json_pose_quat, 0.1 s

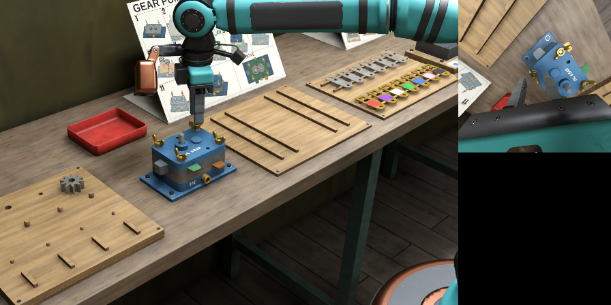R 688 -270 120, 0 0 -100, 1 100 0, 34. Camera 937 951 795, -22 -82 -53, -97 24 3
{"arm": {"position": [0.688, -0.270, 0.120], "rotation": [0.001, 0.004, 1.000, 0.001], "gripper": 0.034}}

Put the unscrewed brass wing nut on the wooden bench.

{"arm": {"position": [0.689, -0.271, 0.103]}}
